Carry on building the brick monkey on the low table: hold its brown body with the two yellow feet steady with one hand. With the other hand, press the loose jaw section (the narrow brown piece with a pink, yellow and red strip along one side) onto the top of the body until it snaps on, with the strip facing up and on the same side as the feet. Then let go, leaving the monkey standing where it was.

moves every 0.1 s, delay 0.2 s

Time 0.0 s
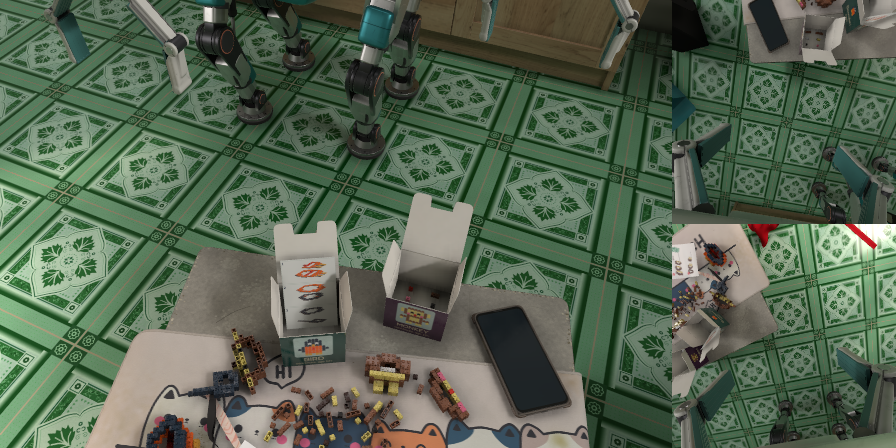C550 R433601396500600500409500541144e378525459 L566604413500600500409500541144e625523472

hold
R501505501e499494497 L501504501
R502515503501500499500e497488492 L502511503501500499500e501497495
R501521503e496485488 L501518503e500499494
R500519501e497484487 L500519501e500501494
R498508497499500500500e499480489 L498511497499500501500e500503497
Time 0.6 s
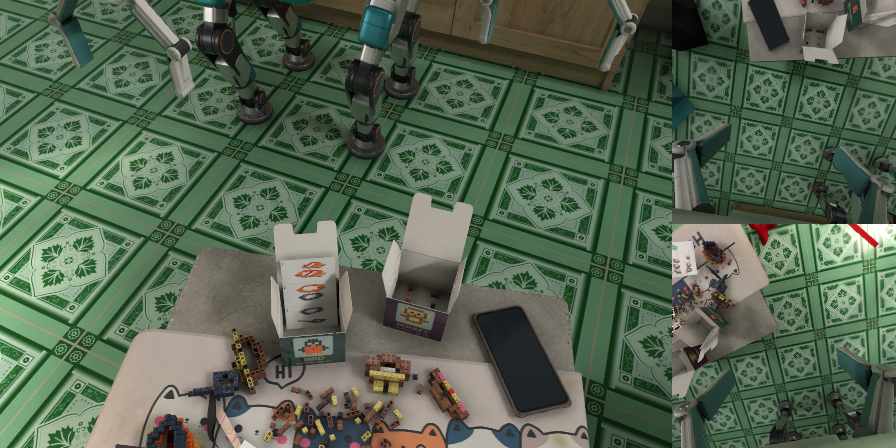C550 R434605397500600501409500540144e377522457 L566607414501600501409500541144e625523471

R498498497e501481492
hold
R499499499500500500500 L499500499
hold
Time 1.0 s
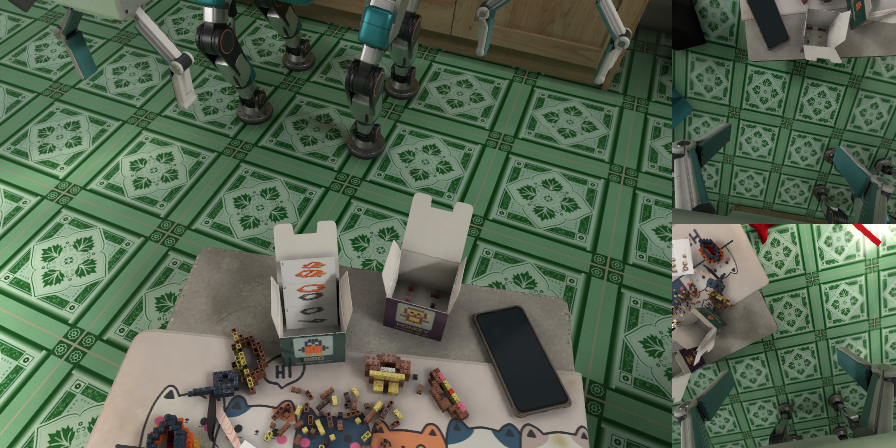C550 R433606396500600500409500541144e377516454 L566610413500600500409500541144e625524470

L500500500
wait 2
Le499510505
Le498520510
Le496527512
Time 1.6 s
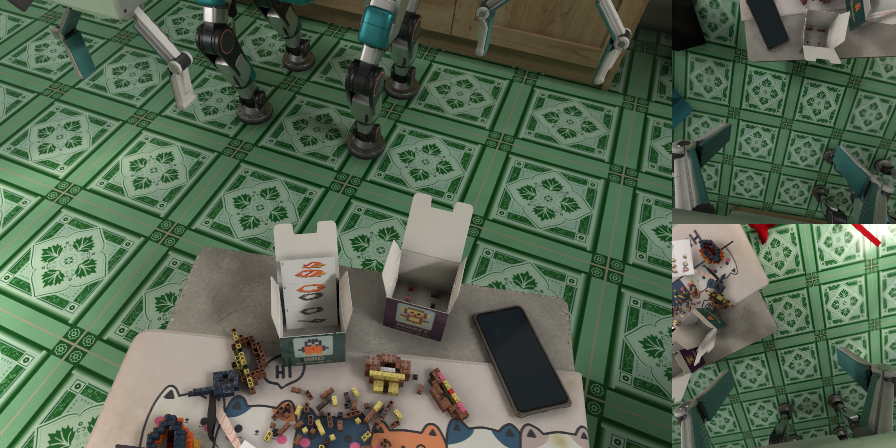C550 R433607396500600500409500540144e377516454 L566610413500600500409500541144e625525470

Le494531513
Le493533514
Le491534513
Le489535513
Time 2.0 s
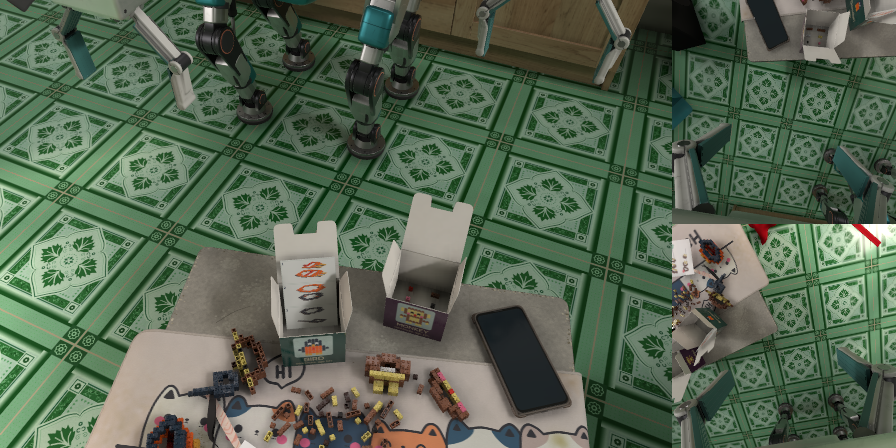C550 R433607396500600500409500540144e377516454 L566610413500600500409500541144e623534475

Le487536512
Le487533511
hold
hold
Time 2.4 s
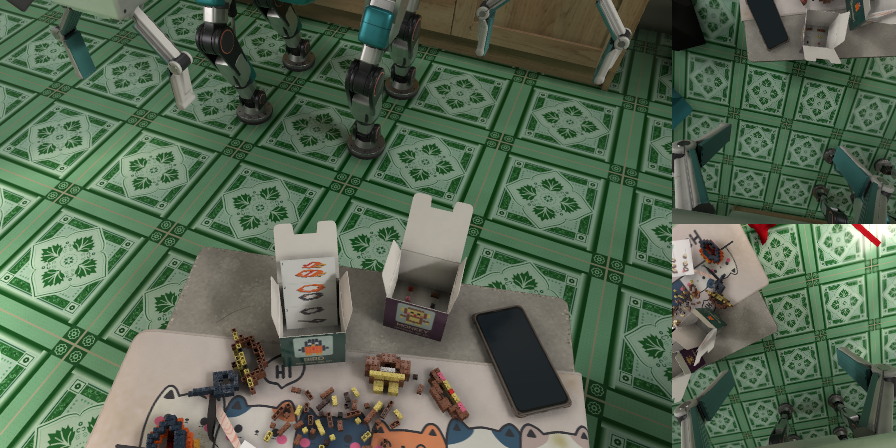C550 R433606396500600500409500540144e377516454 L566610413500600500409500541144e619546479

hold
hold
L500501499500500500496
R501500500498499500500 L496502494500502500500
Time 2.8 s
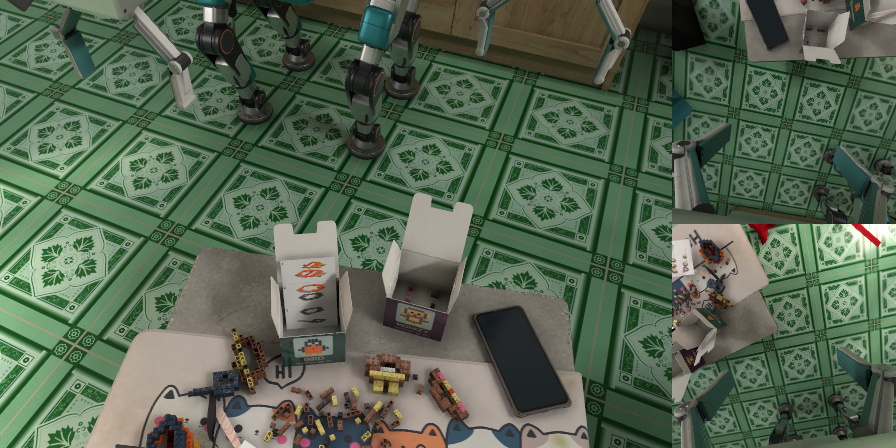C550 R433607396500600500409500540144e377516454 L566610413500600500409500541144e618549480

R503501499496497499496 L491505486499505500487
R504502497493493498500 L482509475499510499500e495502465
R506503496490491497491 L475513464499513499490e492503452
R507503496487489496500 L470516457499516499500
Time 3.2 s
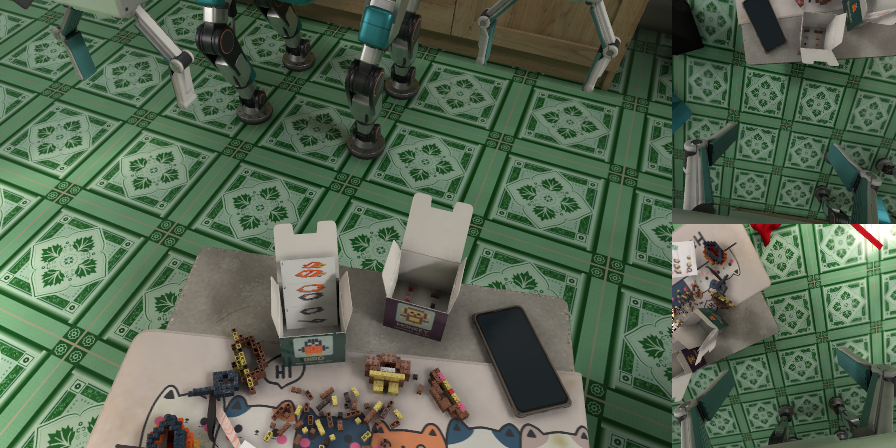C550 R434607396501600496407502537140e375516454 L563611409500600500411500545131e617549474

R508503496486487495496 L467517453498518500490e486495439
R509502495486486495500 L468516452498518500500e480504447
R509502495486487495500 L470515454498517500500e471522460
R509503495486487496496 L469516454498517500489e463536468
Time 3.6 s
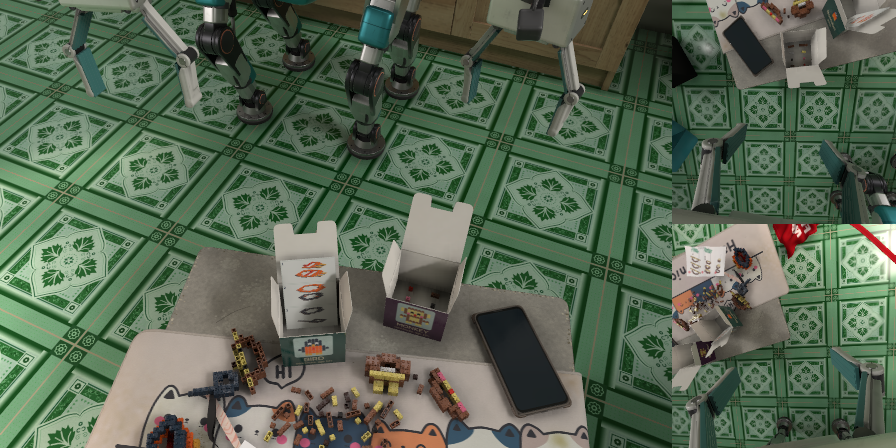C550 R436608394508598482403512522131e369518457 L553617394502600499422502562110e613548453

R509503496485487495500 L465518452498518500500e455542470
R509503495484486495495 L462519448497520500490e449541469
R510503495483485494500 L460519446497521500500e445537469
R511503495483485495496 L460519446497521500489e443532469
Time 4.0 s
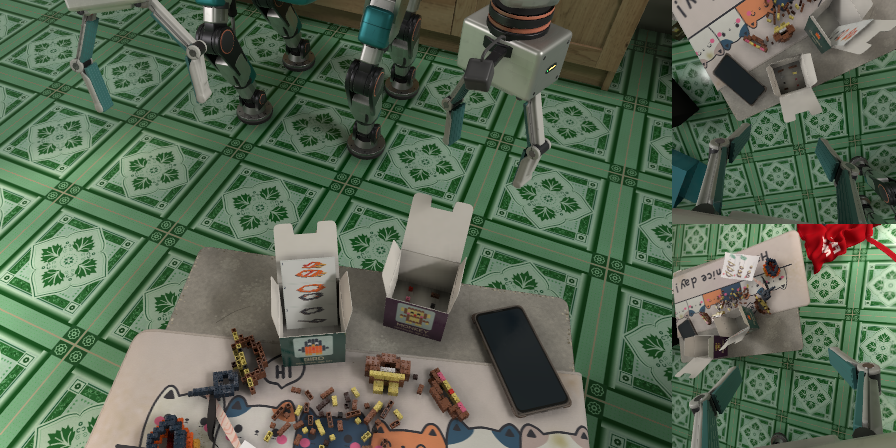C550 R439609393517593467402520504122e363521460 L543623378502600497436503577088e599561441

R510503495483485495500 L460520446497521500500e442526470
R511503496483485494496 L460520446497521500489e441520470
R510502496483485494500 L461521447497521500500
R510502496483485494496 L462523449497521499490
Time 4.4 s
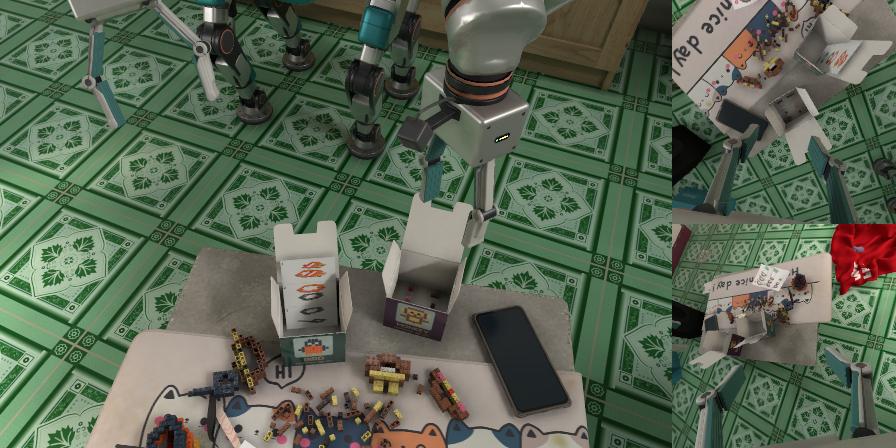C550 R443610391530583454405524482114e357527465 L530630359501600495457505590066e579570430

R511502495483484495500 L465529453497522499500
R510502495483484495496 L470536460496523499500
R510503496483485495500 L477547469496523500500
R510503496483485494495 L484555479496522500500
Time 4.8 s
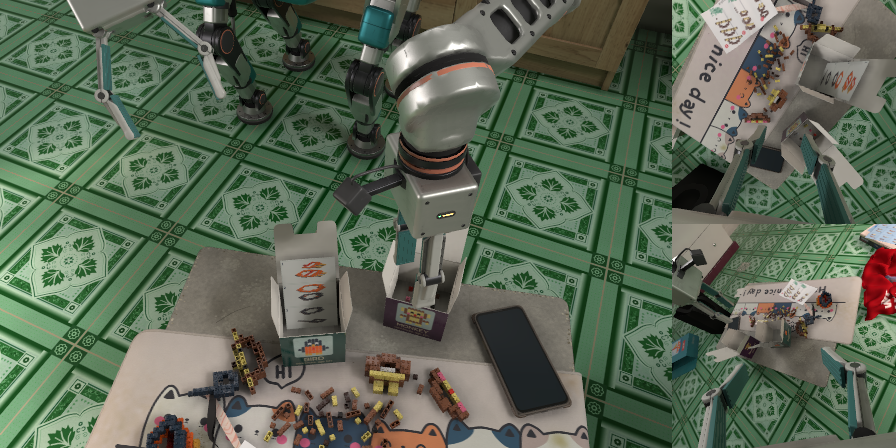C550 R447610389544571445412525460106e352535470 L519639342501600494481506598056e560571420

R511503496483485494500 L491558488497520500500
R510502496483485494496e498522513 L495553496497516499500
R510502497483485495500e501520511 L498541499497512499500
R510502497483485495496e503516506 L499527501497508500500
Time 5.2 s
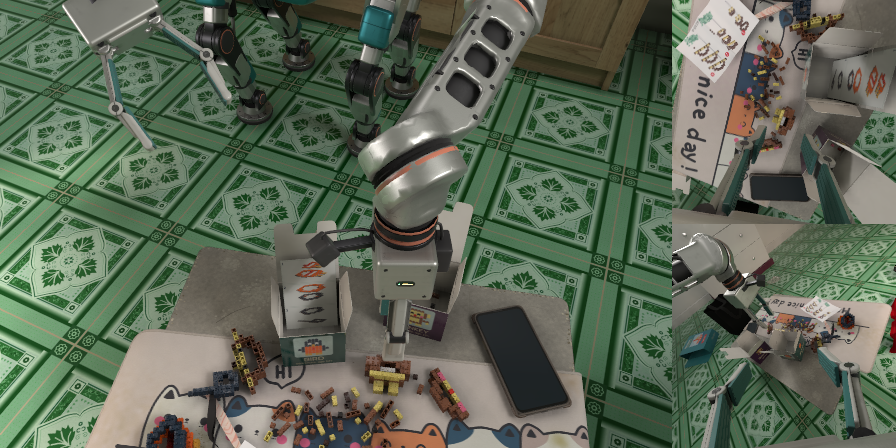C550 R451611388559556442422521441097e351542474 L515657337499600492504508600056e549571417

R510502496483485495500e507511501 L499515501
R510503497484485494496e510508496
R509502496484485494500
R509502497485486495500 L500501500500500500500
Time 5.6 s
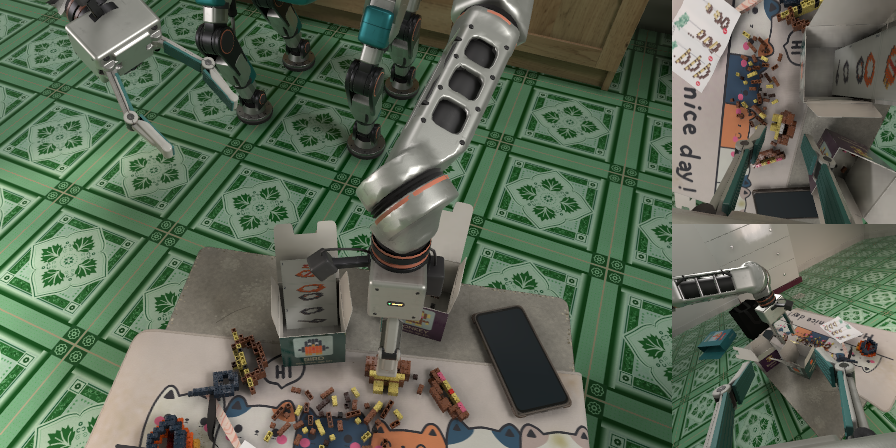C550 R454612387572541445435512425089e353547475 L515664337499599490511510599056e547572417

R508502498487488496500 L500501500
R506501499490491497500
R504500499493494498500e509502495
R502500500496497499497e506499495
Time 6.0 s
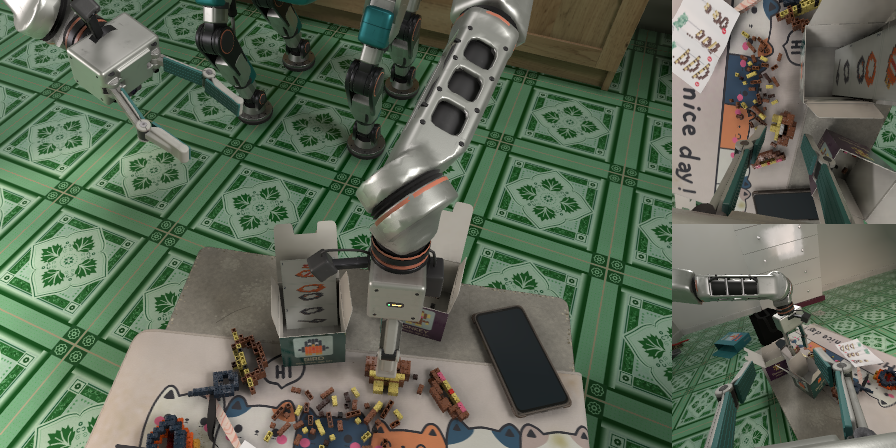C550 R457613386582529450448502415089e357548473 L514664337499599490511511599056e546572417

hold
R500500500
hold
hold
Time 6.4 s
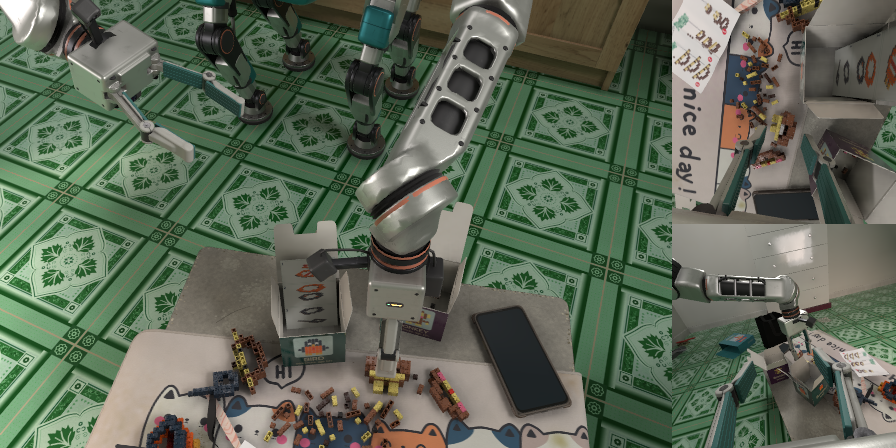C550 R457613386584526452450500413086e359548472 L514664337499599490511511599056e546572417

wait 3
L501509500500501500500
L501518501
L501525502
L500527501500501500500
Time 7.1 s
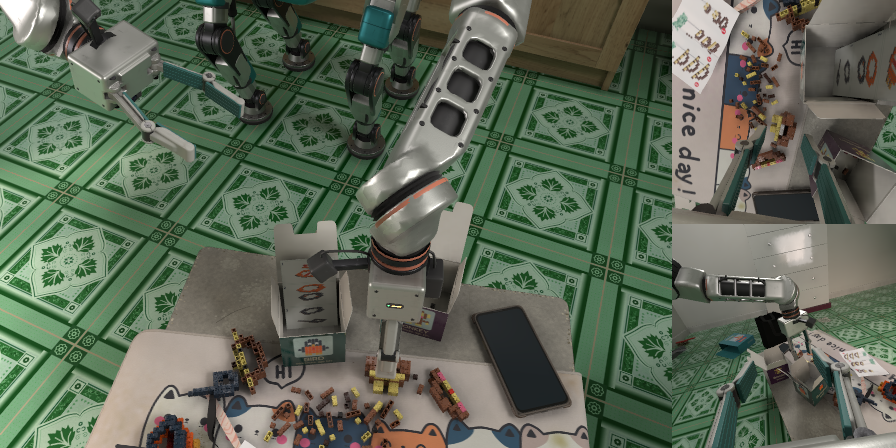C550 R457613386584526452450500413086e359548472 L515667337499599490512510599056e545572417

L501525501
L501521500
L501514500
hold
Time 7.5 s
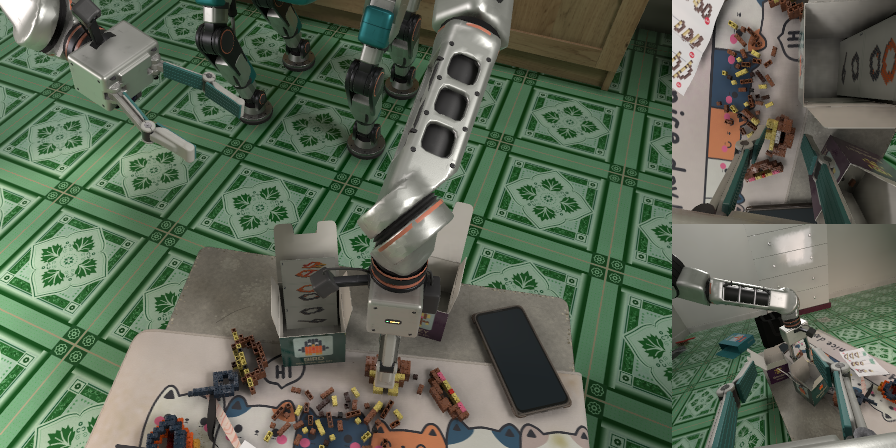C550 R457613386583526452450500413086e359548472 L515675337499600490513510599056e537571415

hold
hold
hold
L499500500500500500477
hold
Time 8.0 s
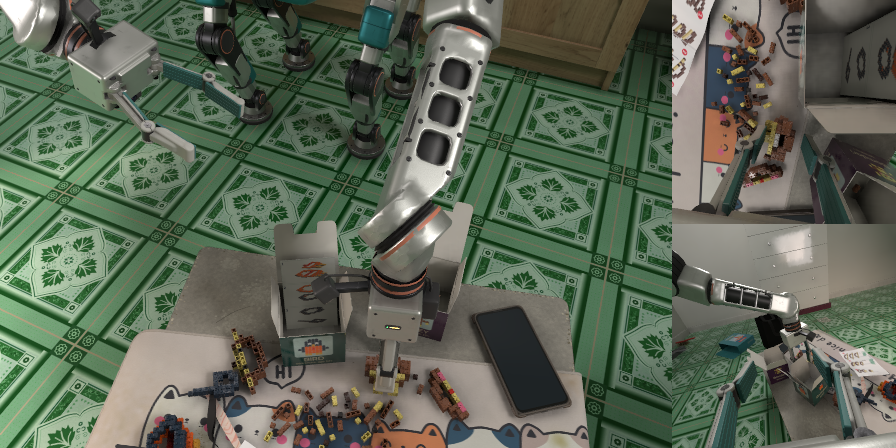C550 R457613386584526452450500413086e359548472 L515677337499599490513510599056e535570414

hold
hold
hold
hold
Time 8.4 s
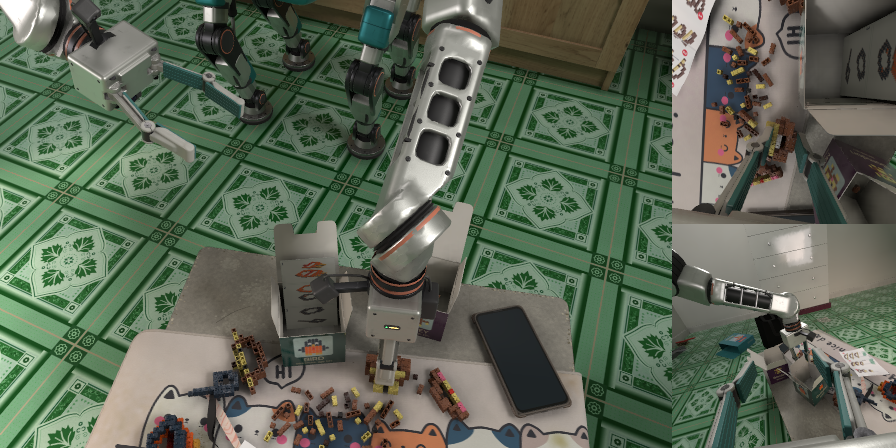C550 R457613386584526452450500413086e359548472 L515677337499599490513510599035e535570414

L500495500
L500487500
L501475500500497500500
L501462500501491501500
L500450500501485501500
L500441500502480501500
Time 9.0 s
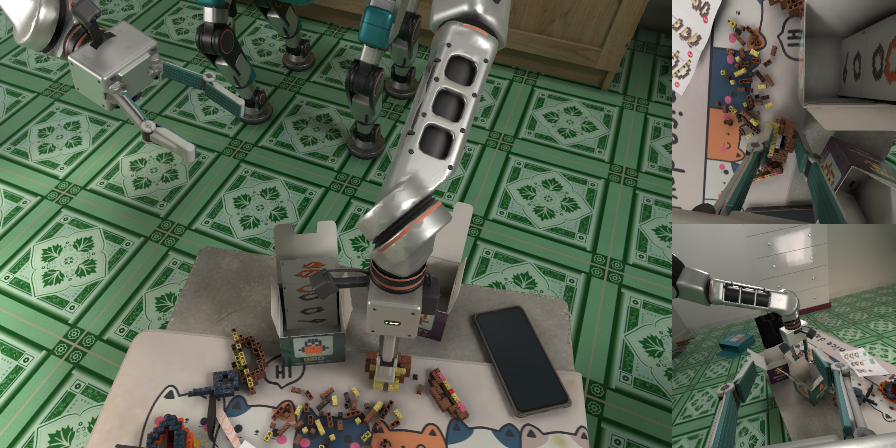C550 R457613386584526452450500413086e359548472 L515672337499599490511510599035e543572417

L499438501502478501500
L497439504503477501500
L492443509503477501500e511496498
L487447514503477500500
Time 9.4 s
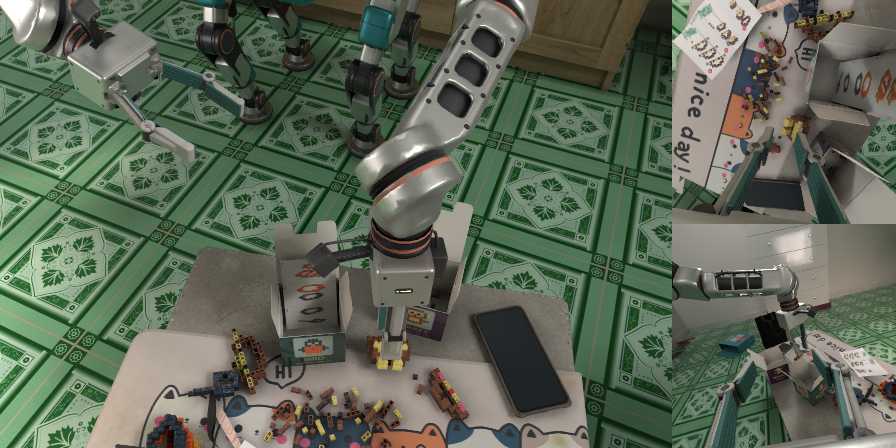C550 R457613386584526452450500413086e359548472 L514652337500600490488509599033e551572418

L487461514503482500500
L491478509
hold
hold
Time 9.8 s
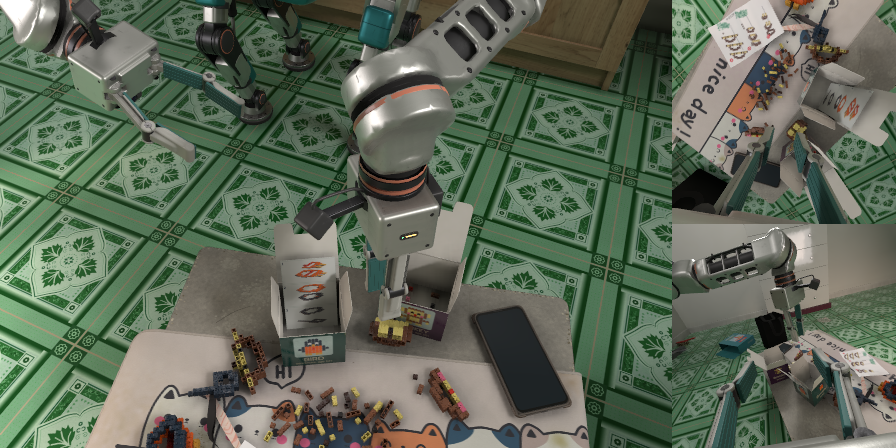C550 R457613386584526452450500413086e359548472 L511636341501600493465507593033e553572418

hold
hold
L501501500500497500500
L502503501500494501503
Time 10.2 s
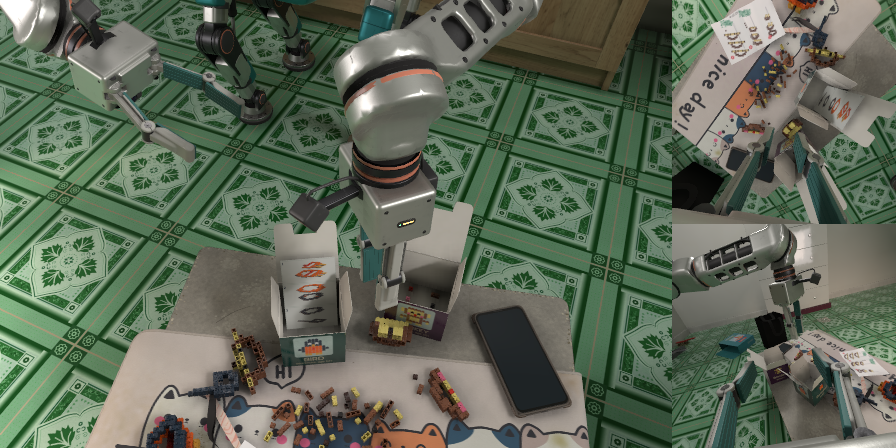C550 R457613386584526452450500413086e359548472 L510635342501600494463506593033e553572418

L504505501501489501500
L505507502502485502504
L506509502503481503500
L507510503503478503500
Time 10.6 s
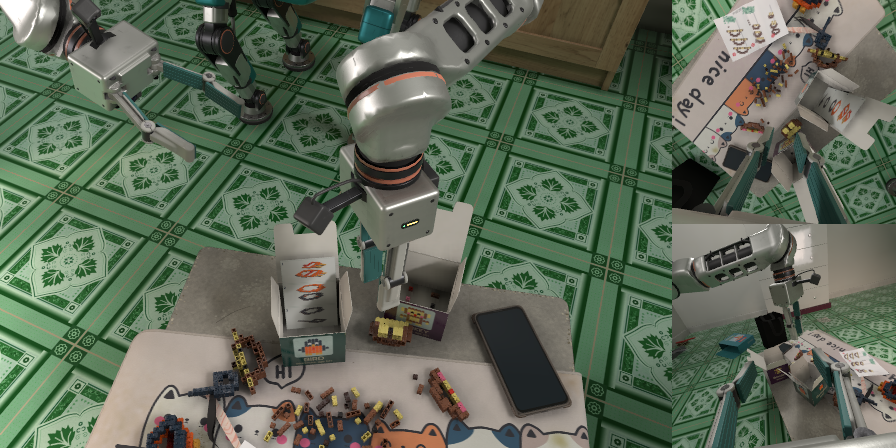C550 R457613386584526452450500413086e359548472 L511636342501600495456505589037e553572419

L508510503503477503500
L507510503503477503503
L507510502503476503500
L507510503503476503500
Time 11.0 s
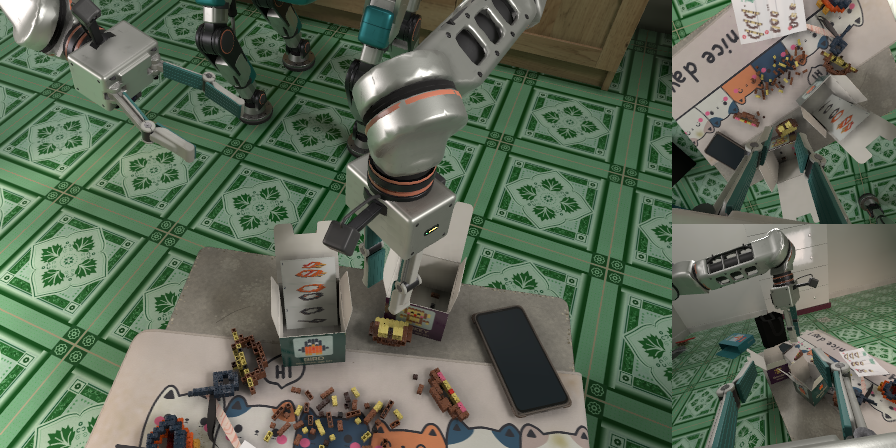C550 R457613386584526452450500413086e359548472 L513639343498600498434500575040e553573420

L507510503503477502500
L507510503503477502504
L506510502503477503500
L506510502502477503500
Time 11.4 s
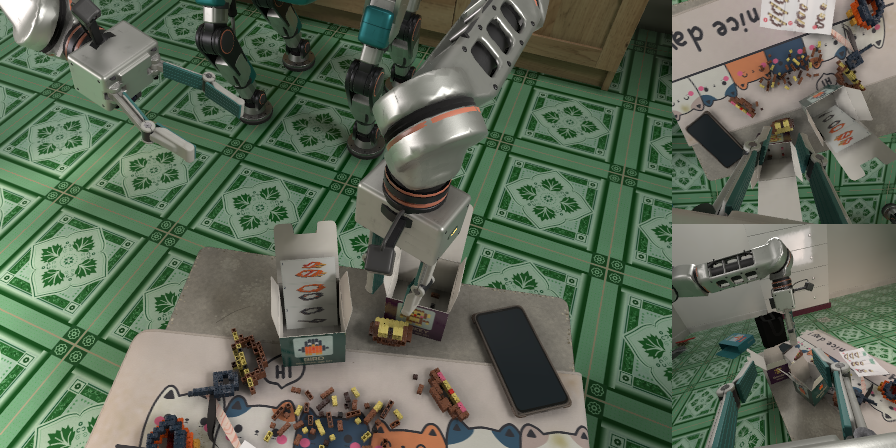C550 R457613386584526452450500413086e359548472 L516643344495600501416495554043e553574421

L506511502502477503500
L505514503502478502500
L505526504502484502500
L504538506
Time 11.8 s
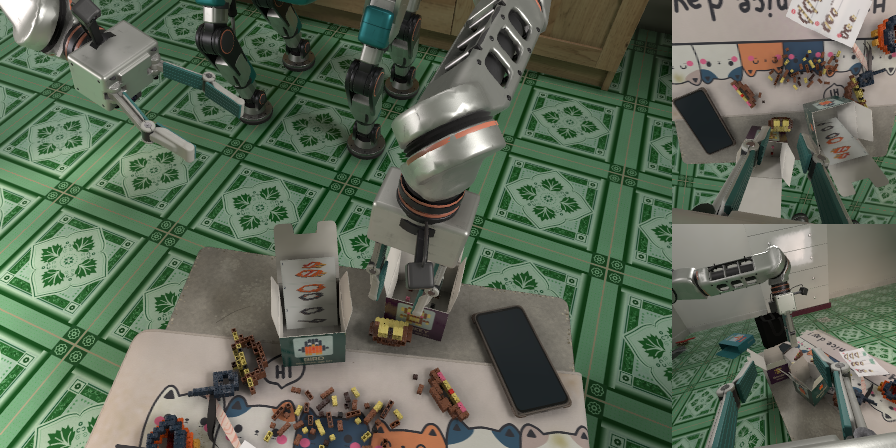C550 R457613386584526452450500413086e359548472 L518646345491600502405491529044e554576422

L502539506
L500531505
L500517502
hold
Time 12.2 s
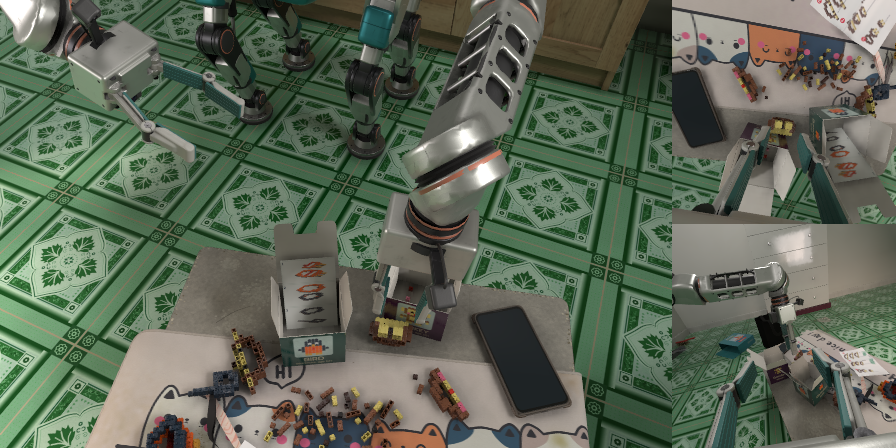C550 R457613386584526452450500413086e359548472 L519658347489599503402489519044e551577424

hold
hold
hold
L498507501500500498500
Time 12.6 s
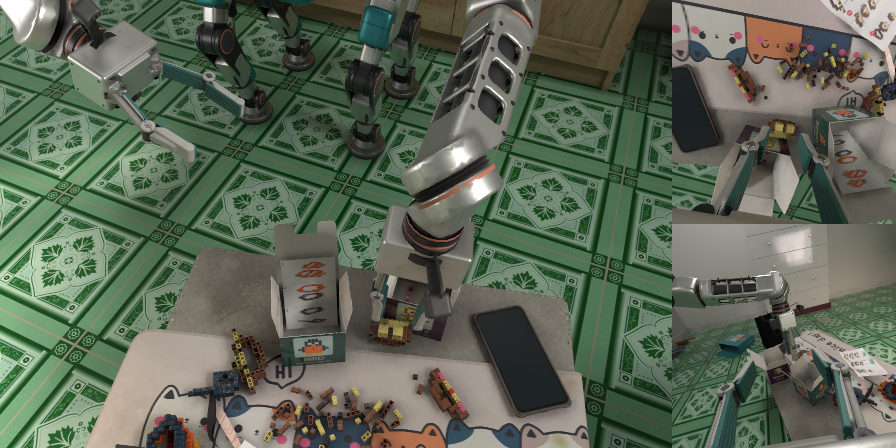C550 R457613386584526452450500413086e359548472 L519661347489599502402489519044e551578424

L497514501499500497500
L495520501499499496500
L495522500499499496500
L496521500
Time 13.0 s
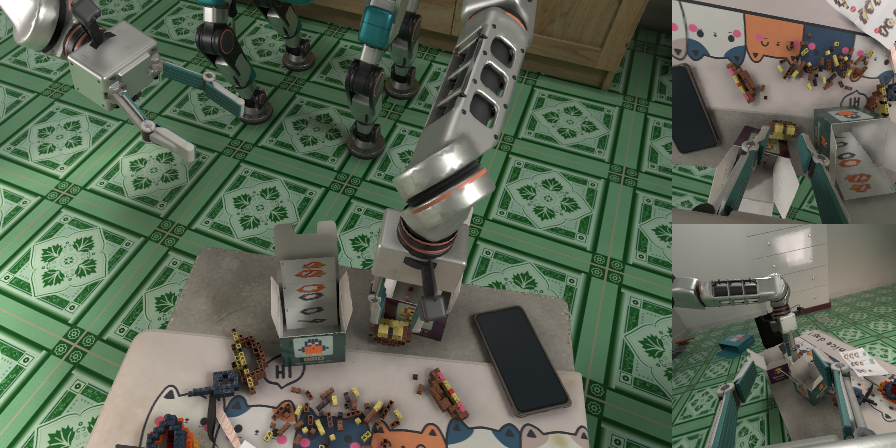C550 R457613386583526452450500413086e359548472 L518665347492600502402492519044e549578424

L498519501
L499516501
L499514500
L500510500
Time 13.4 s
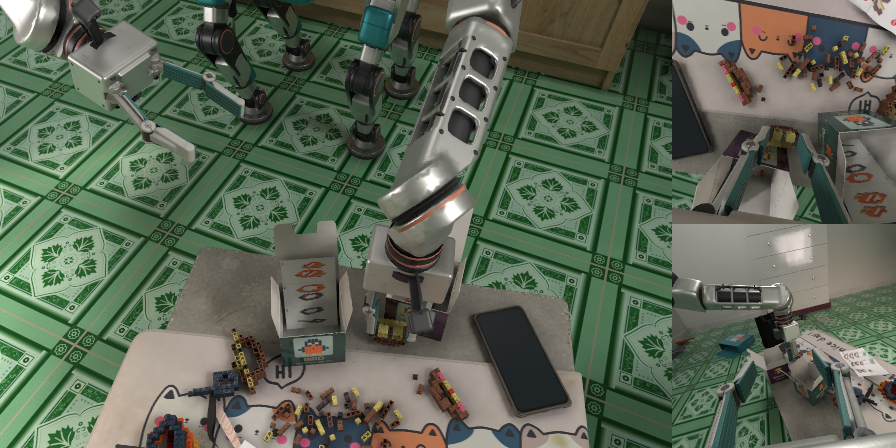C550 R457613386583526452450500413086e359548472 L517671347494600501402494518044e544577422

hold
hold
hold
L499501500500500500488
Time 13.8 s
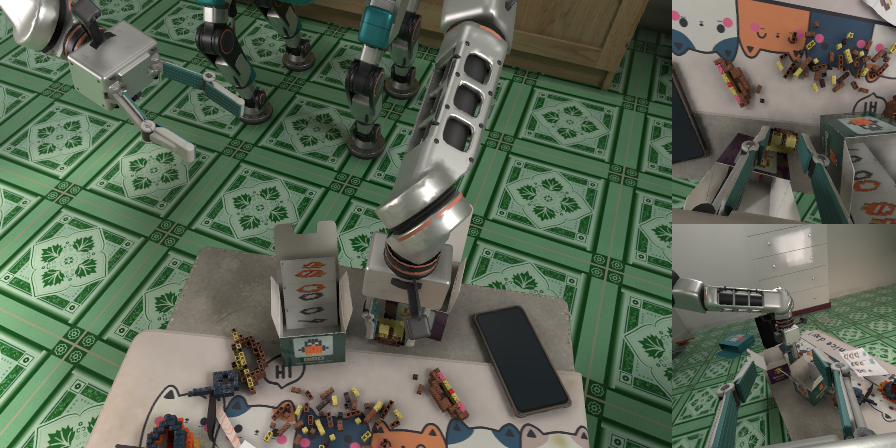C550 R457613386584526452450500413086e359548472 L517674347495600501402494518044e543577421

hold
hold
hold
hold
hold
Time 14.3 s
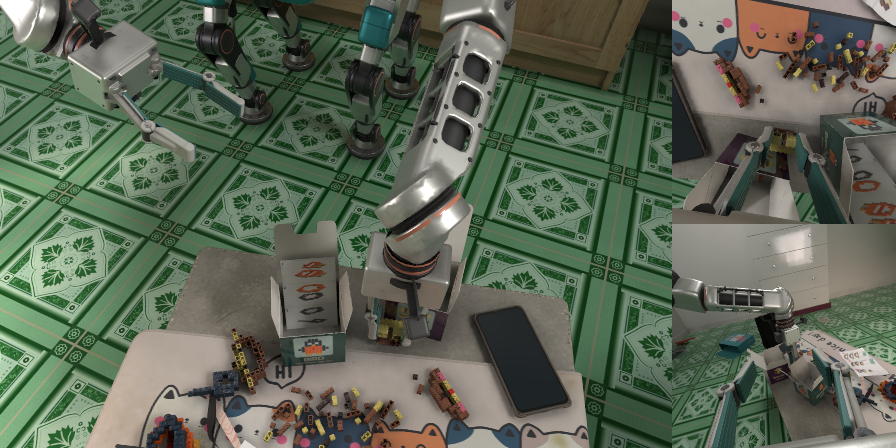C550 R457613386584526452450500413086e359548472 L517674347495600501402495518035e543577421

L500499500
L500492499
L500481497
L501465495
L503453494
L504445494501497499500
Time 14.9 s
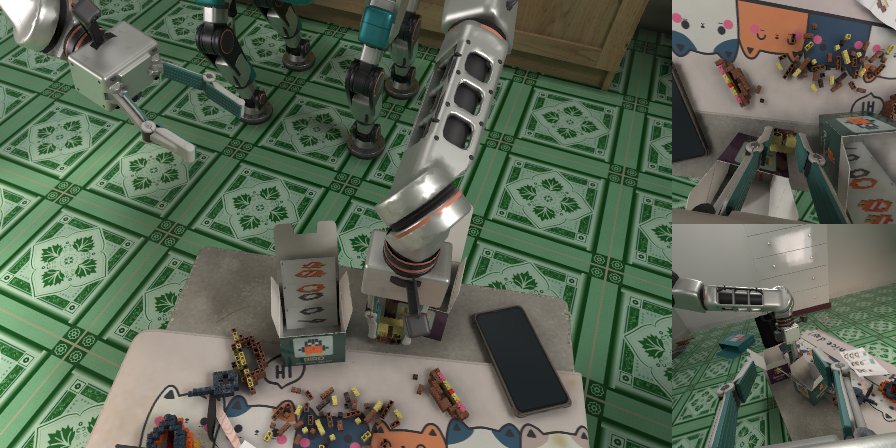C550 R457613386584526452450500413086e359548472 L516670347494600501402494518035e545577422

L503442496503493498500
L502444499505487497500
L500446502507483497500
R500501501499500498500 L496449506508480497500
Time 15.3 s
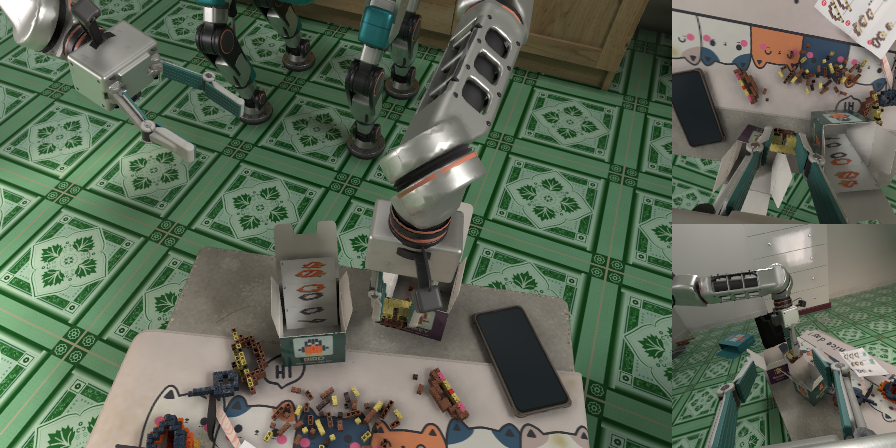C550 R457613386584526452450500413086e359548472 L518652345496600502401495513035e550576422

R499501502497500495500 L491451509509479497500
R498501504495500492500 L488459511512479499500
R497500505493501488500 L487467511514480501500e486487485
R497501507491501486500 L485473512515482504500e489486484
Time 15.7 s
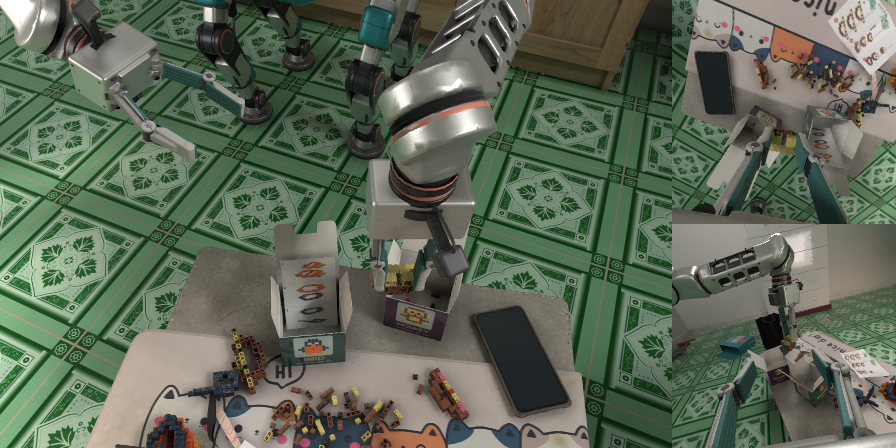C550 R457613386584523451450500413086e359551473 L516634347497600509401498490035e547574420

R496501507490501484500 L483476513516482505500e498484485
R495501507490501484500 L482477515516482506500e508482485
R496501507491501486500 L481478515515482506500e517479485
R497501506493501489500 L481479517515482507500e521479486
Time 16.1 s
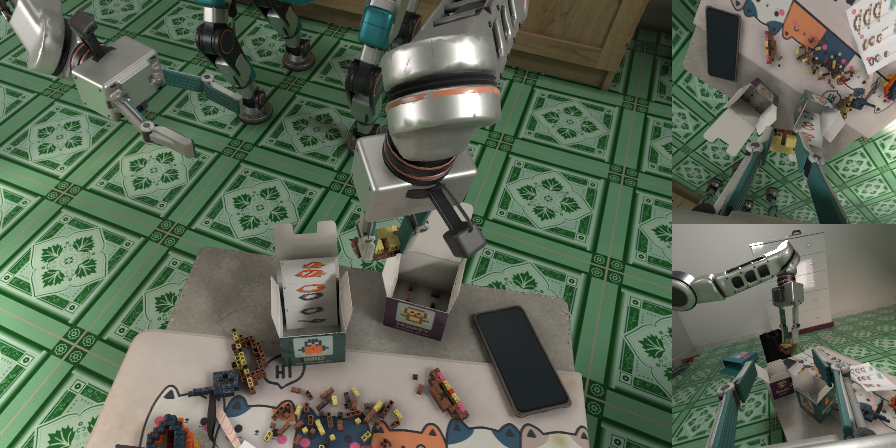C550 R456613388586504450450500414086e363563479 L511625351489596524405497468035e546570414

R498501504496501492500 L480480518516482507500e519482490
L480482518516482507500e514488493
L479484518516483507500
R500500500 L478485518515484510500
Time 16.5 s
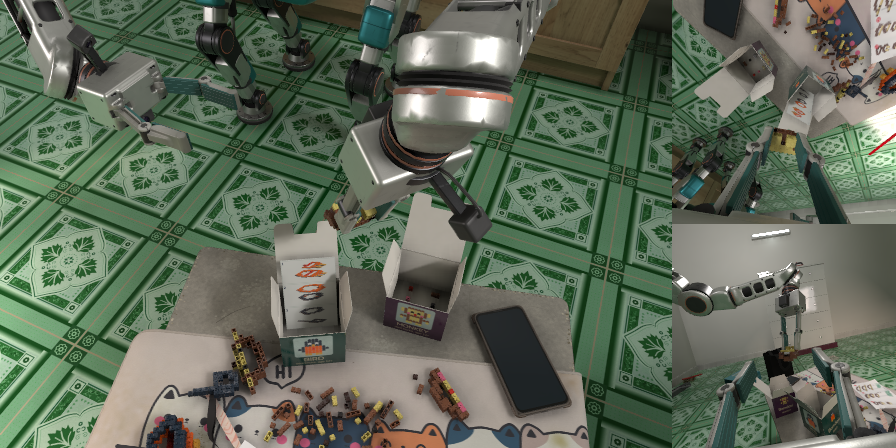C550 R455614390585489449449500414086e368569482 L504618357475590536414497449035e552564411

L478487518515486512500
L478489517515487514500
L478490517515488515500
L477491517515488516500
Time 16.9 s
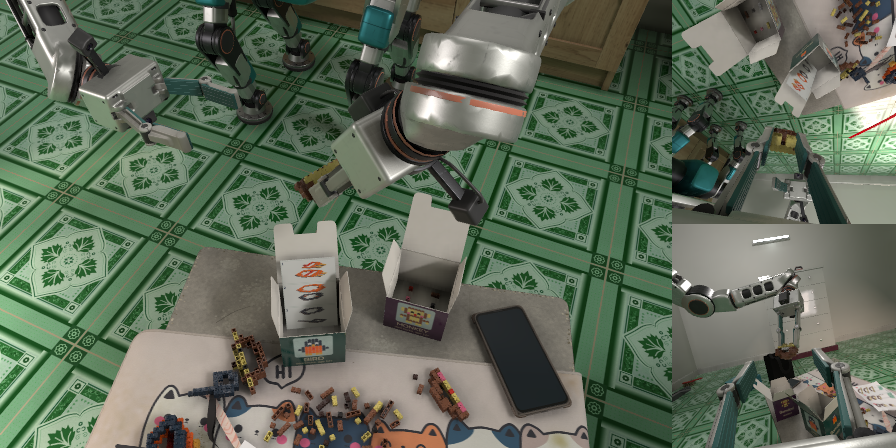C550 R455613390585488449449500414086e368569482 L496613363458579545425498434035e555564412

R500500500499500500500 L477493518514488516500
L477494517514488516500e501520518
L478495517514489516500
L480496515513490515500
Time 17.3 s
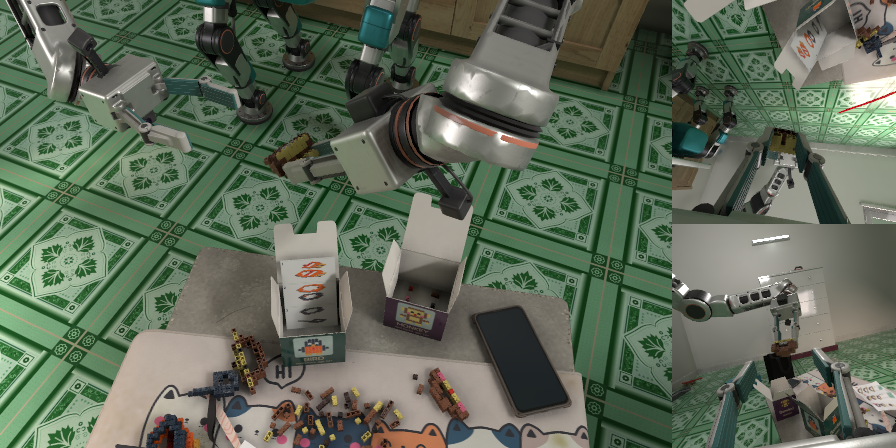C550 R455614390585488449449500414086e368569482 L489610369439562549436498423035e557569417

L483497514511491513500e496520520
L487497511508493510500e495517517
L491498507506495507500
hold
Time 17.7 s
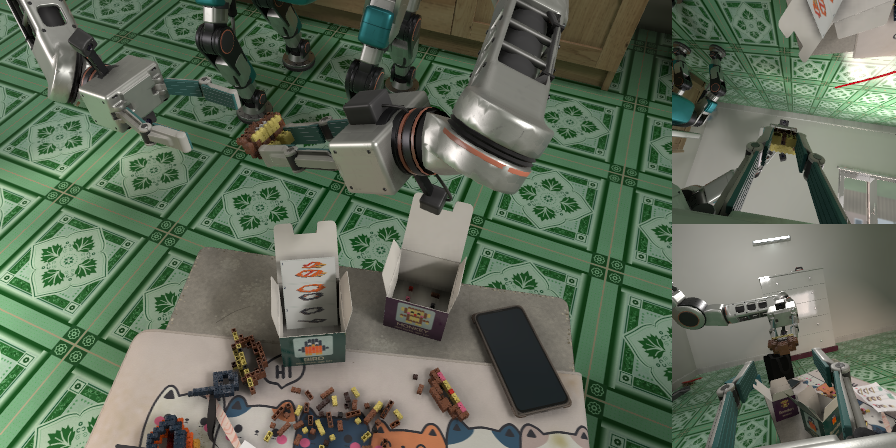C550 R455614390585488449449500414086e368569482 L482609374424543549446499416035e555576423

hold
hold
R508498495
R516497490500500499500 L500500501
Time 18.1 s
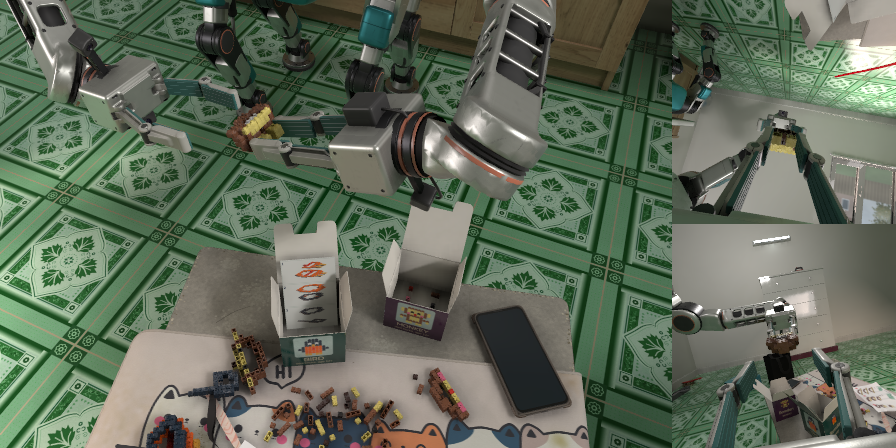C550 R455614390585488449449500414086e368569482 L480608375420537548448500414035e555577425

R527495483
R533494479500500499500
R534494479
R530495481
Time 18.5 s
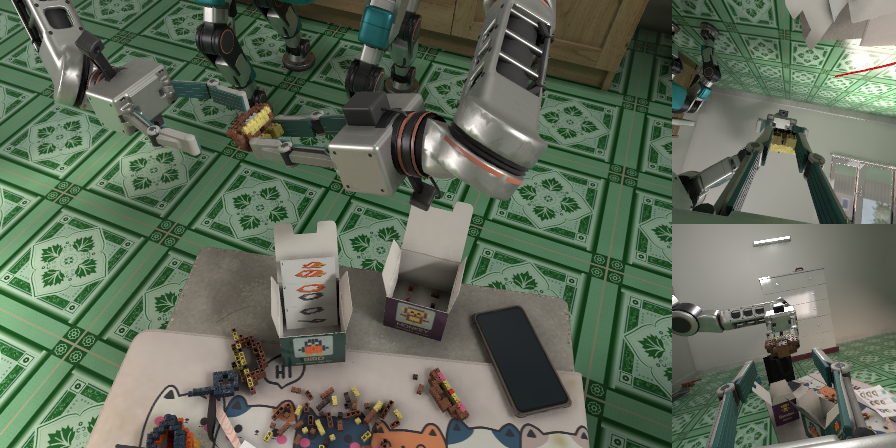C550 R461613387585487449449500414086e376569478 L480608375421537548448500414035e555577425

R524496485
R519497488
R512498492
hold
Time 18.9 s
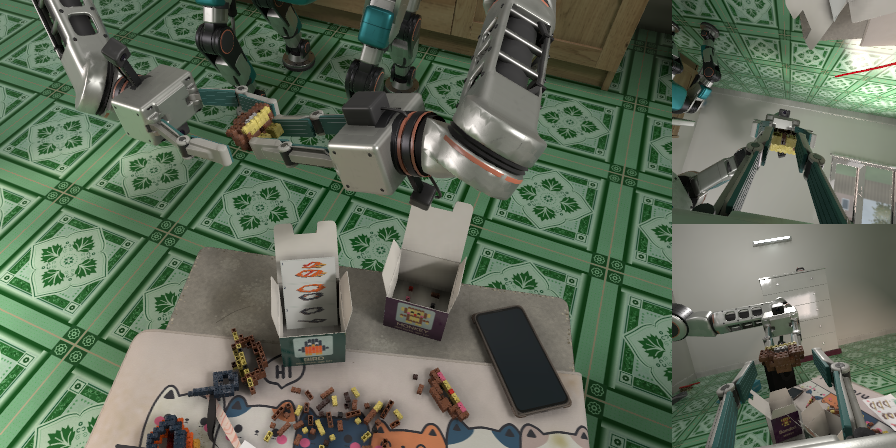C550 R471611381585487450449500414086e386569474 L480608375421537548448500414035e555577425

hold
R501500500500500499471
hold
hold
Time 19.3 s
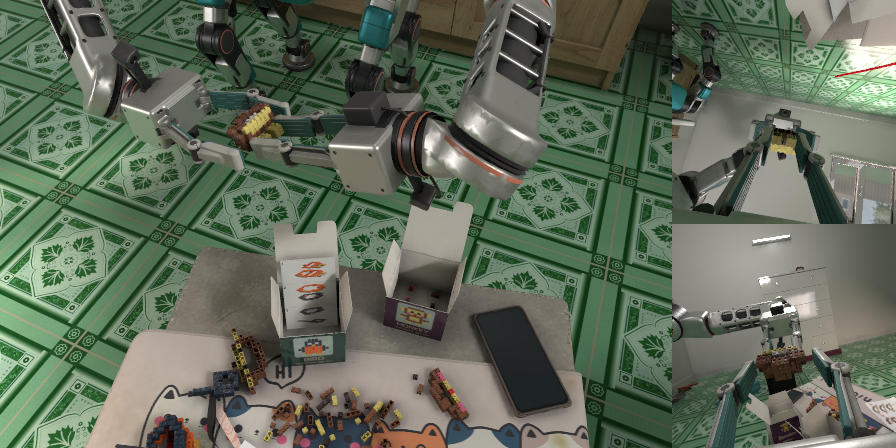C550 R473610379585487449449500414086e388569474 L480608375421537548448500414035e555577425

hold
hold
hold
hold
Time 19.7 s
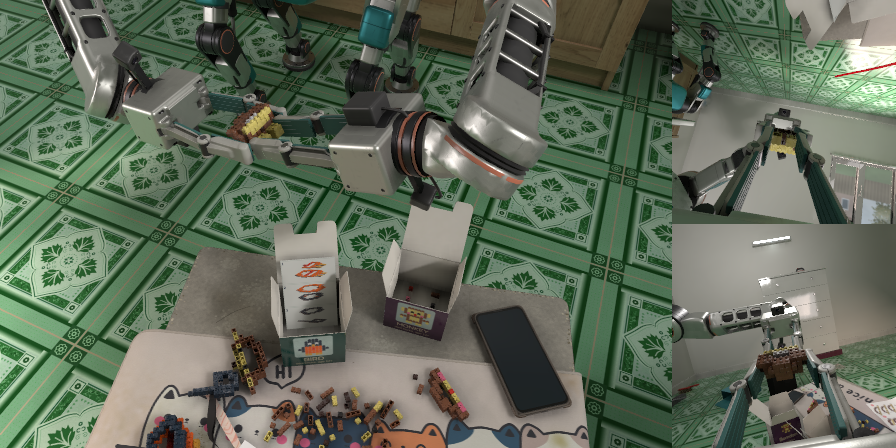C550 R473610379585486449449500414062e389569474 L480608375421537548448500414035e555577425

hold
L500500500500500500507
hold
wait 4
L503498498
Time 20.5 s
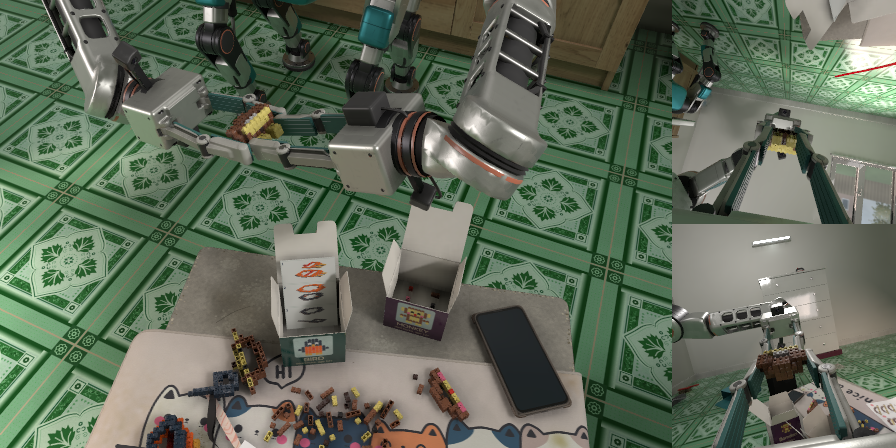C550 R473610379585486449449501414062e389569474 L480608375421537548448500414040e555577425

L510495494
L517493489499500499500
L522493485497501497500
L522496484493503494500
